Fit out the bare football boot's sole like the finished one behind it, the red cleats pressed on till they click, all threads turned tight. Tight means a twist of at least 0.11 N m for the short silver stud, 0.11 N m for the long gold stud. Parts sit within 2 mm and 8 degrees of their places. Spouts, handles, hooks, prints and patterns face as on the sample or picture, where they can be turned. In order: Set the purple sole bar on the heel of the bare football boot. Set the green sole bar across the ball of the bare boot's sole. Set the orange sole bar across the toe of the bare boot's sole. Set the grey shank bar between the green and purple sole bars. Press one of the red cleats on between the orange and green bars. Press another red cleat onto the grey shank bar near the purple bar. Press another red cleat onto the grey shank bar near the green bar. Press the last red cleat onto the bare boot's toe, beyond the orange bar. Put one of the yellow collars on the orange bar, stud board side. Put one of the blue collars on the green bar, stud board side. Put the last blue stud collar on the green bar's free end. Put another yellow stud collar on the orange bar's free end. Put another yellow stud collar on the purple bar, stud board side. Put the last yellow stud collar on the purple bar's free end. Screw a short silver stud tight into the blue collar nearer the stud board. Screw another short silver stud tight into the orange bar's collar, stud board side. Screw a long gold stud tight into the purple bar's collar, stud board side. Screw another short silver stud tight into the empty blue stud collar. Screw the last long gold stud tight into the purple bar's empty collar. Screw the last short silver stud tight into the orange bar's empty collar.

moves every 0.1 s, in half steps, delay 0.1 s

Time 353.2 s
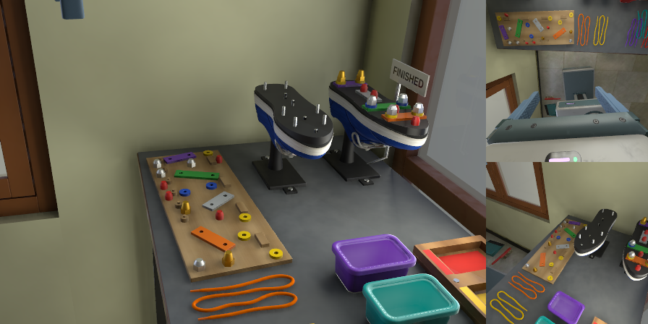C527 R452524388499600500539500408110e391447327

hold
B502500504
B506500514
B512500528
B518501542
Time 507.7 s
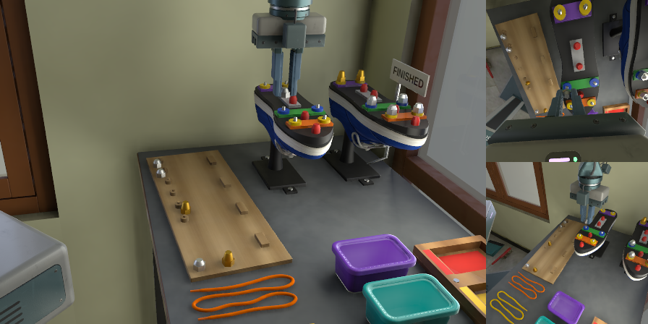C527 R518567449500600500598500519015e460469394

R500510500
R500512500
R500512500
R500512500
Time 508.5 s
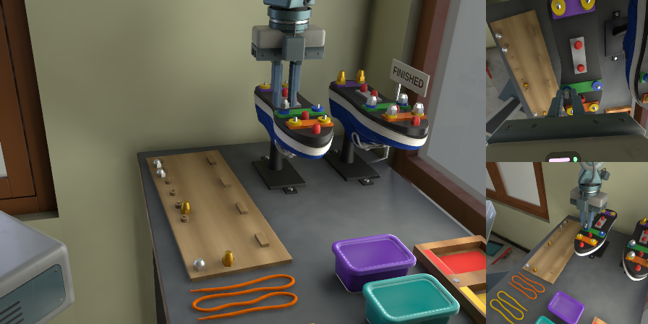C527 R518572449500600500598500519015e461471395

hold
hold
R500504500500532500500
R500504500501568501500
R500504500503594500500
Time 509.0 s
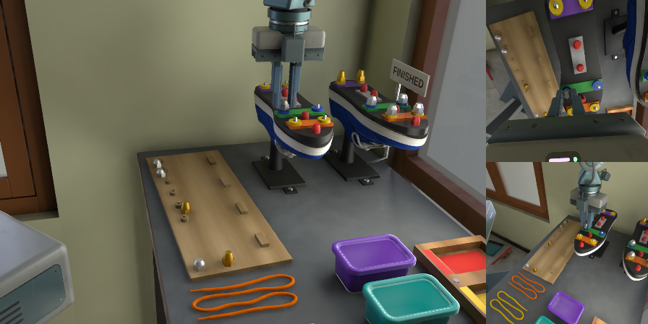C527 R518572449500600500599500511015e461471396

R500504500503606500500
R500504500501612501500
R500504500501614501500
R501504501501614501500
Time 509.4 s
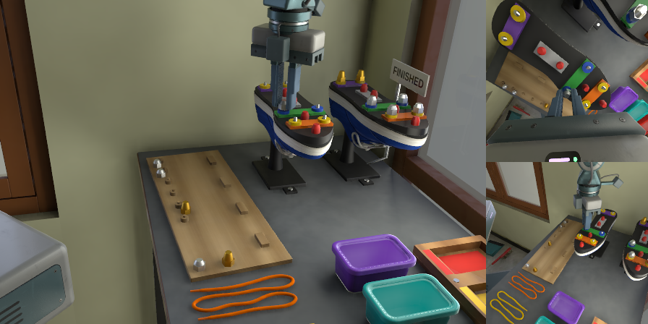C527 R518572449500600500581500441015e457471400

R501504501501614501500
R501504501501614499500
R501504501501614499500
R501504501503614500500
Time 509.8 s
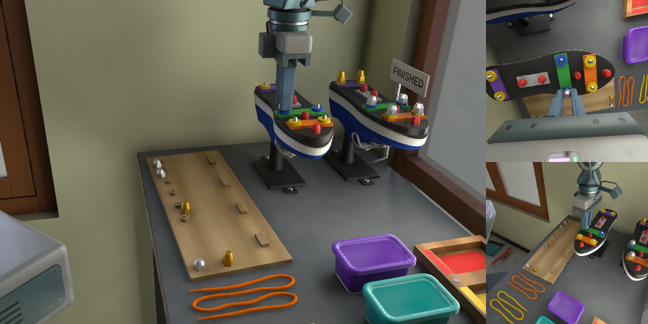C527 R518572449501600500510500400015e453472406

R500504500503612500500
R500504500503612500500
R500504500503614500500
R500504500501614501500
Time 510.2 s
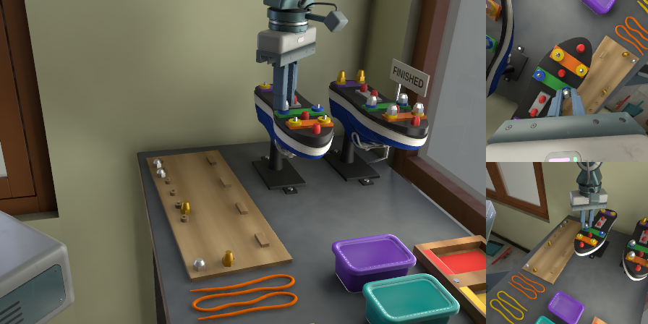C527 R518572449501600500433500425015e449473411

R500504500501614501500e477520534
R500504500500614500500
R500504500500604500500
R500504500500566500500
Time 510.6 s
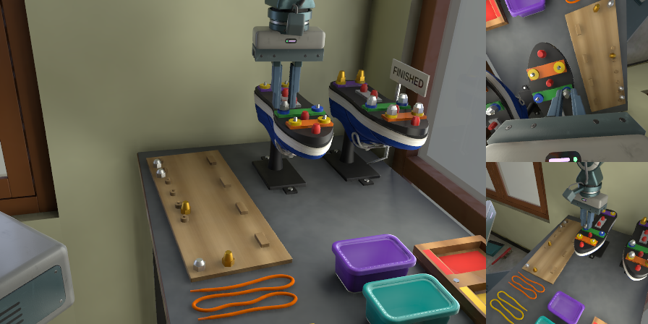C527 R518572449500600500400500499015e444477417

hold
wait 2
R500500500
hold
hold
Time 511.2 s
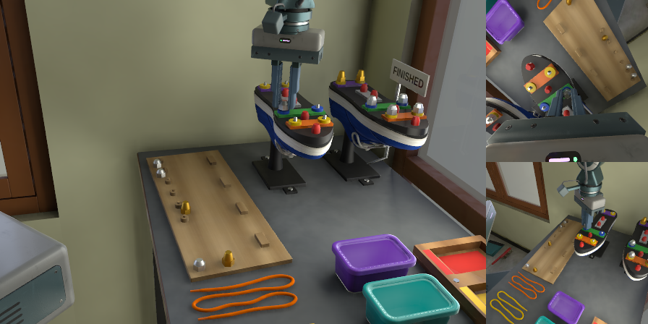C527 R518572449500600500404500528015e443478420

hold
R500502500500474500512
R500502500500444500500
R501502499500418500500
R501498499499400499500
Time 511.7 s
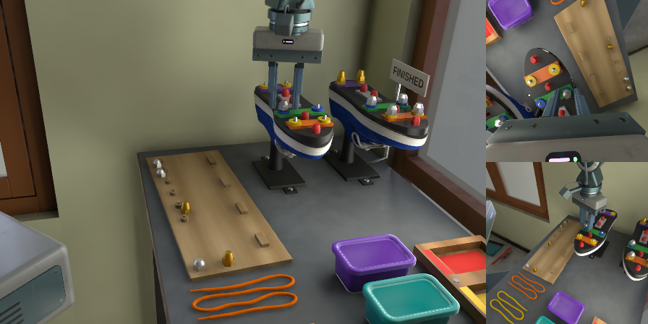C527 R518573449500600500400500501027e444478418

R500498497499390499500
R499498499500388500500
R500500500500388500500
R500500500497388500500
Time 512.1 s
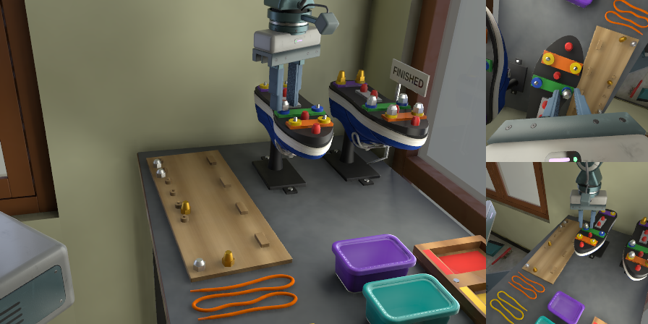C527 R518572449501600500431501428027e448474412

R500500500497388500500
R500500500500388500500
R500498500500388500500
R500498500499388499500
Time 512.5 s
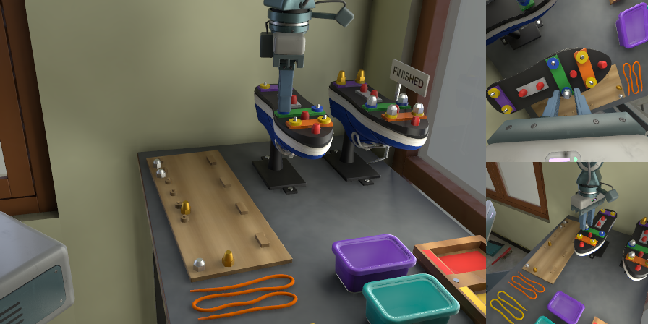C527 R518572449500600501507500400027e452472406

R500500500497388500500
R501502499497388500500
R500500500499388501500
R500500500500388500500
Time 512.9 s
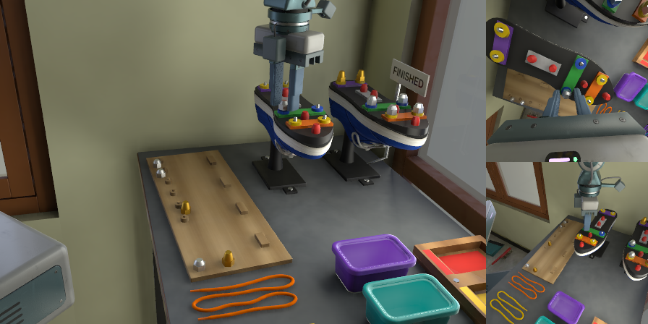C527 R518572449500600500579500438027e457471401

R500500500499390499500
R500500500499390499500
R500500500497388500500
R500500500499388501500
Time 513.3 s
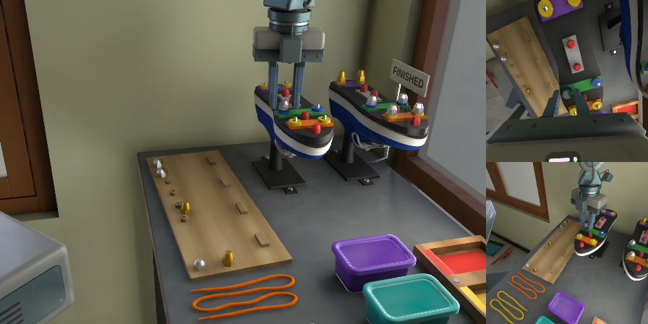C527 R518572449500600500599500516027e461471396

R500500500499388501500
R500500500499388499500
R500500500499388499500
R499500499499388501500
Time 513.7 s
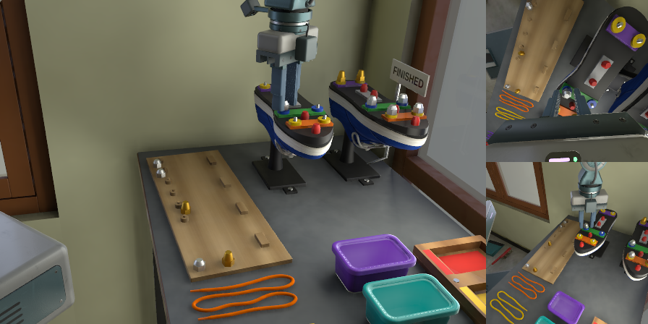C527 R518572449500600500554500584027e466472391

R500502500499390501500
R500500500500398500500
R500500500500436500500
R500500500500476500500
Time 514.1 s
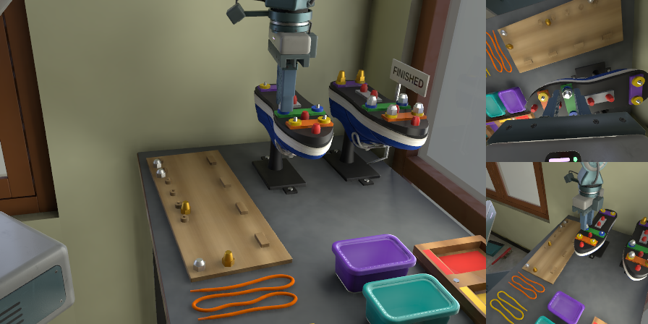C527 R518572449500600500481500598027e470473386

hold
R500500500500500500473
hold
hold
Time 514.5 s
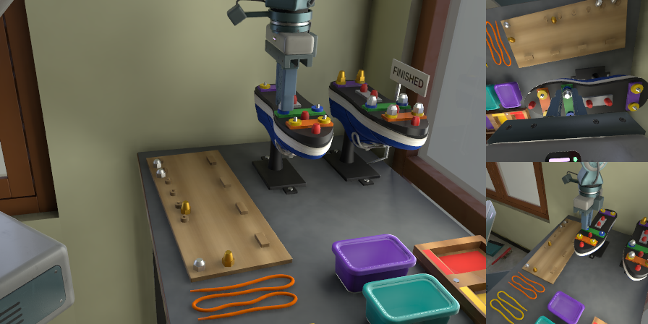C527 R518572449500600500476500597016e471474386

hold
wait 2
R499500499500534500500
R499500499500570500500
R499500499500594500500
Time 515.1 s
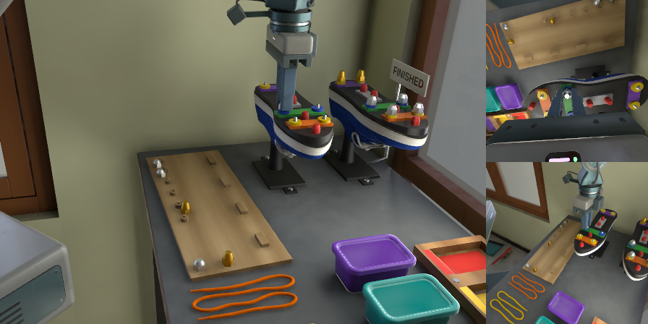C527 R518572449500600500485500599015e470473386

R500500500501606499500
R500500500503610500500
R500500500503612500500
R500500500503612500500
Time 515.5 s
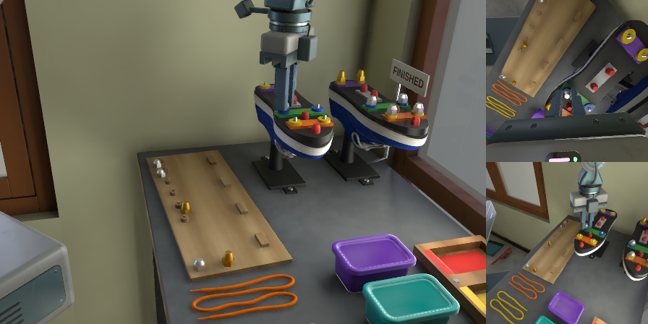C527 R518572449500600500557500582015e466472391

R500500500500612500500
R500500500500612500500
R500500500503612500500
R500500500503612500500
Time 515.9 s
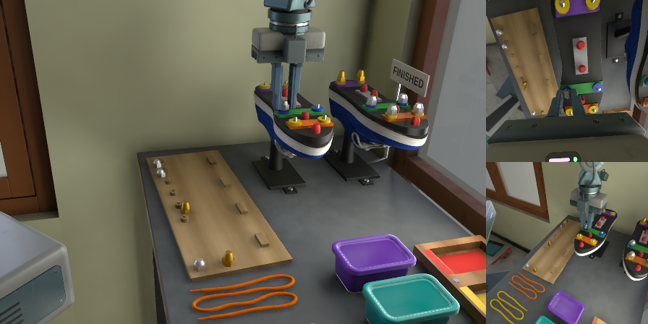C527 R518572449500600500599500513015e462471396

R501500501501612499500
R501500501500612500500
R501500501503612500500
R503500500503612500500
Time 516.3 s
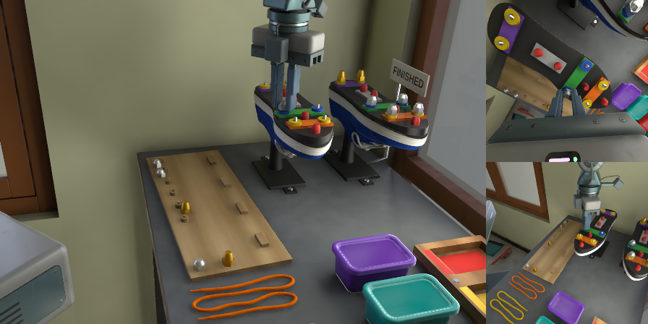C527 R518573449500600500576500435015e457471401

R503500500503612500500
R503500500501612499500e476506530
R503500500501612499500
R501500499501612499500
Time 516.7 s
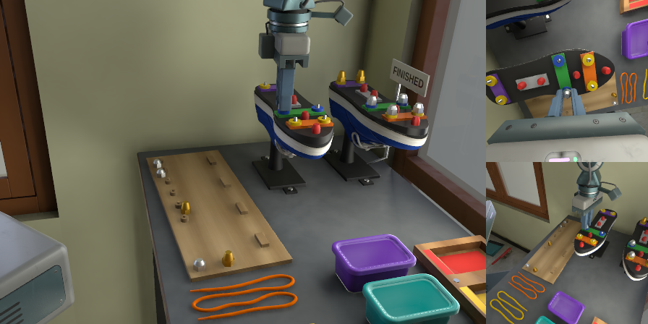C527 R518573449500600500503500400015e453472406

R501500499503612500500
R501500499503612500500
R501500499500612500500
R501500499500612500500
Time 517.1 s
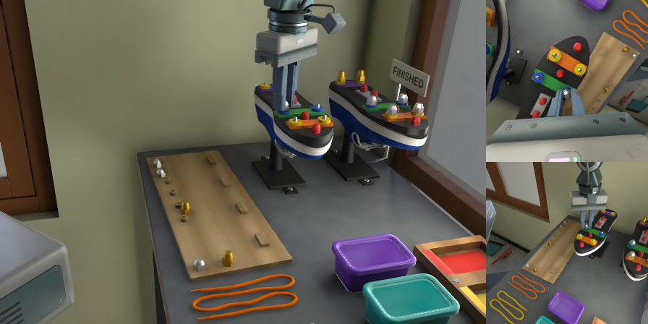C527 R518573449500600500428500430015e448474412

R501500499500610500500
R500500497501604499500
R500500497501592499500
R500500497500558500500
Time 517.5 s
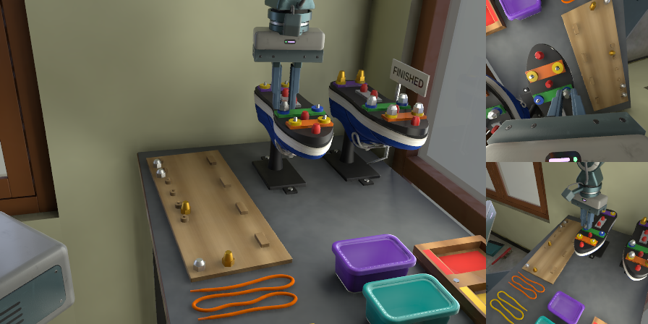C527 R518573449500600500400500504015e444477417

hold
hold
hold
R500500497500472500512
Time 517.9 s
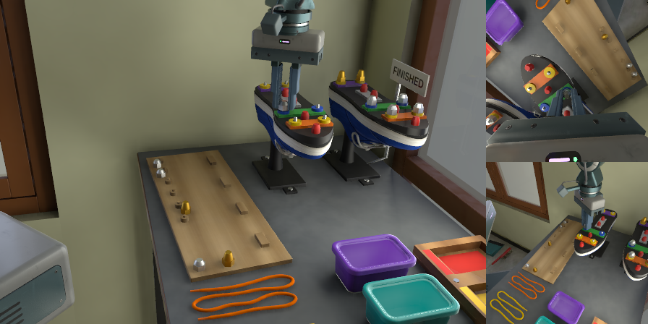C527 R518573449500600500404500529015e443478419

R500500497499442499500
R499500499499416499500
R499500501497398500500
R500500500499390501500
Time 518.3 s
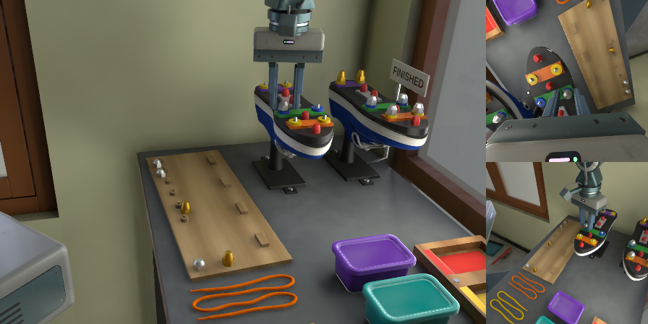C527 R518573449501600500400501492027e445476416

R503500500500388500500
R500500500499388499500
R499498501497388500500
R500500500497388500500
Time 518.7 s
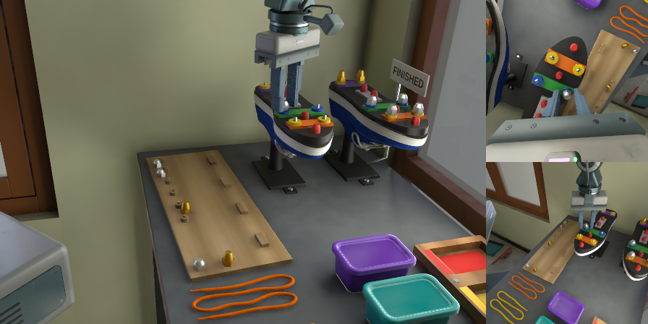C527 R518573449501600500438501422027e449473410

R501500499500388500500
R500500500500388500500
R500500500497388500500
R500500500497388500500
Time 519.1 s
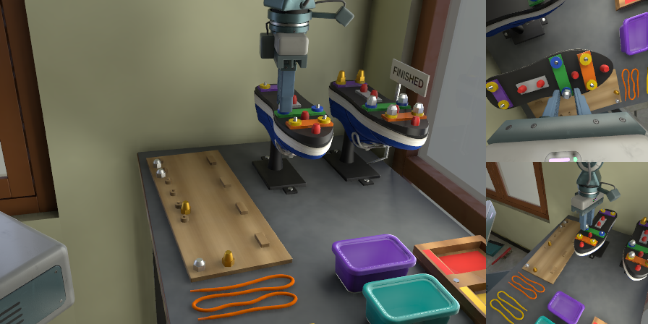C527 R518573449501600501517500401027e454472405

R500500500499388501500
R500500497500390500500
R500500500500390500500
R500500500499388499500
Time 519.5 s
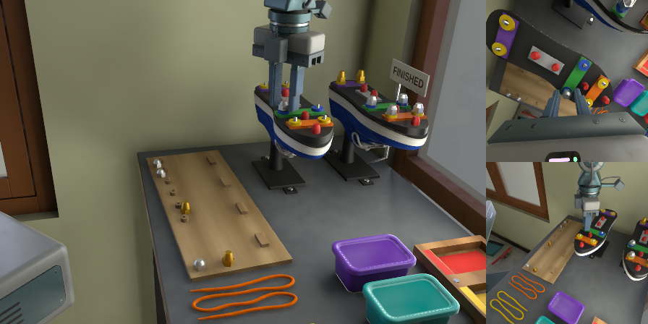C527 R518573449500600500584500446027e458471399

R500500500499388499500
R500500500497388500500
R500500500497388500500e515502484
R500500500499388501500
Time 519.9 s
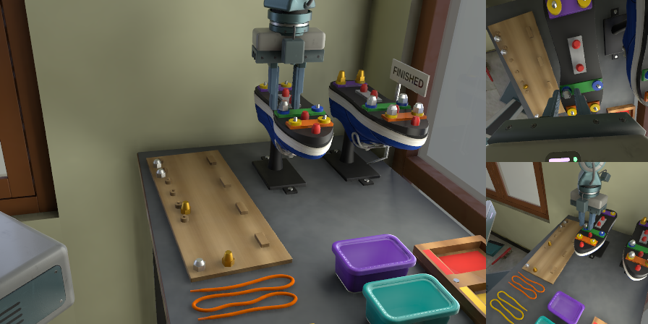C527 R518573449500600500597500526027e463471395

R500500500500388500500
R501500499499388499500
R499500499499388499500
R497500500497390500500
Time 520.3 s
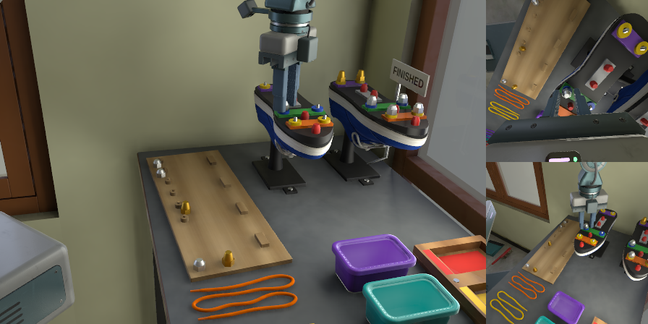C527 R518573449500600500546500589027e467472390

R500500500499398501500
R501500501500436500500
R500500500500476500500
hold
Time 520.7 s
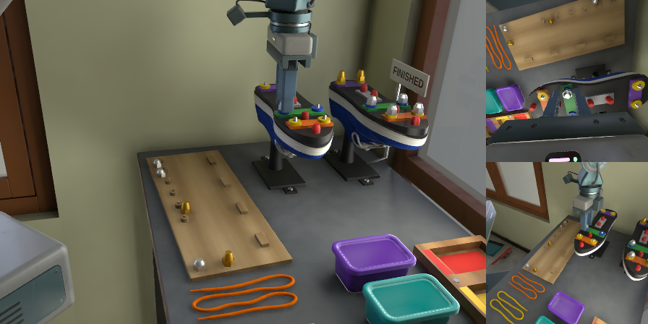C527 R518573449500600500479500598027e470473386

R500500500500500500473
hold
hold
hold
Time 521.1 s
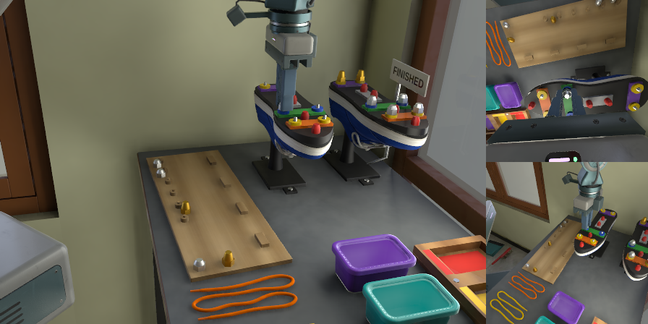C527 R518573449500600500477500597015e471473386

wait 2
R499500499500534500500
R499500499500570500500
R499500499501594501500
R499500499503606500500
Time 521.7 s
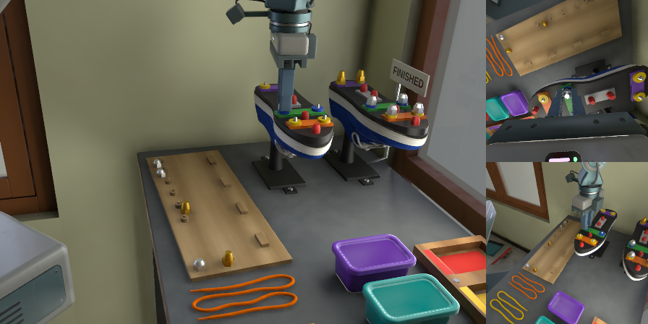C527 R518573449500600500501500600015e469473388

R500500500501612499500
R500500500500612500500
R500500500501612501500
R500500500503612500500
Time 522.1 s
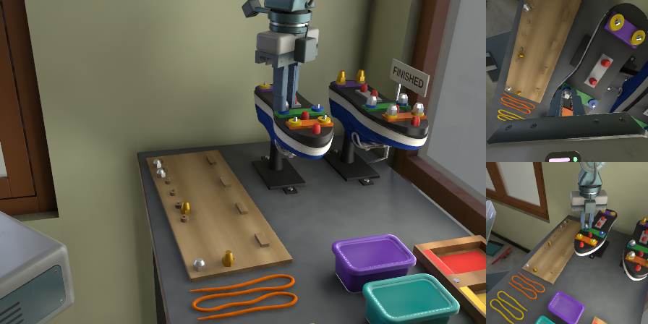C527 R518573449500600500573500568015e465472392

R500500500501612499500
R500500500501612499500
R501500501501612499500
R501500501503612500500
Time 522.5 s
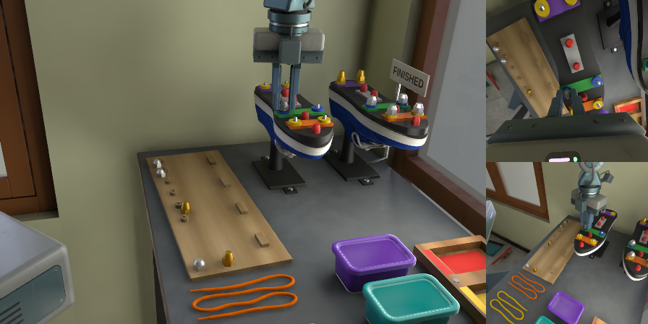C527 R518573449500600500600500492015e460471397

R501500501503612500500
R501500501503612500500
R501500501503612500500
R503500500503612500500
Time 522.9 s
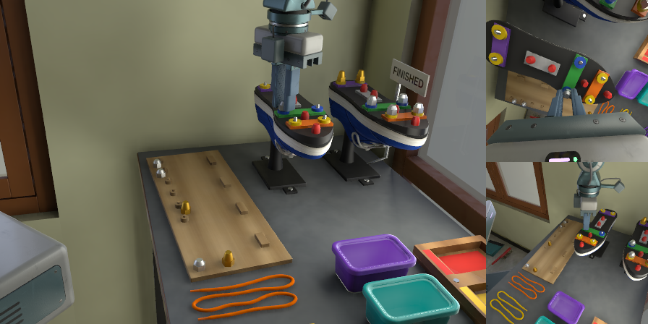C527 R518573449500600500561500421015e456471402

R503500500503612500500
R503500500500612500500
R501500499500612500500
R501500499501612499500
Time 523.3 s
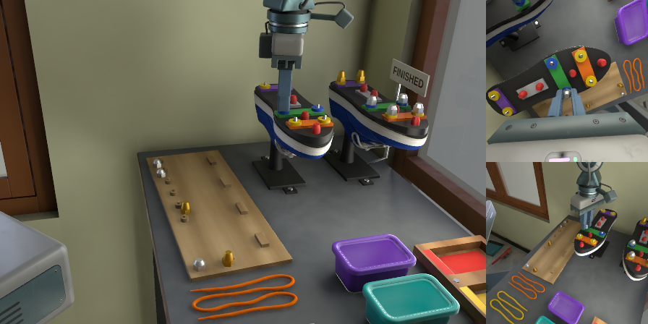C527 R518573449500600500482500402015e452473408

R501500499501612499500
R501500499501612499500
R501500499501612499500
R501500499503612500500e477516531
